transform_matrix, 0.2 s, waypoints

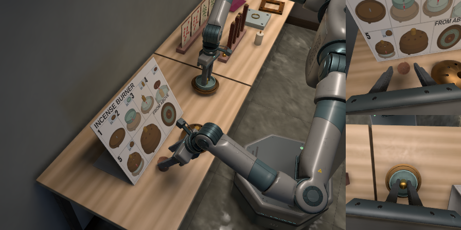R 543 38 849, 0 0 -100, 29 96 0, 25. L 574 540 876, 56 -10 -83, -18 -98 0, 75. Camera 370 1192 1867, 19 -65 -74, -95 -30 3
right matrix: -0.958 0.287 -0.002 0.543 0.287 0.958 -0.002 0.038 0.001 -0.002 -1.000 0.849; gripper: 0.025
left matrix: 0.812 -0.176 0.556 0.574 -0.145 -0.984 -0.099 0.540 0.565 0.000 -0.825 0.876; gripper: 0.075

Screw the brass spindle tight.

right matrix: -0.589 0.808 -0.003 0.543 0.808 0.589 -0.001 0.037 0.001 -0.003 -1.000 0.844; gripper: 0.013
left matrix: 0.813 -0.175 0.556 0.575 -0.144 -0.984 -0.100 0.540 0.565 0.001 -0.825 0.876
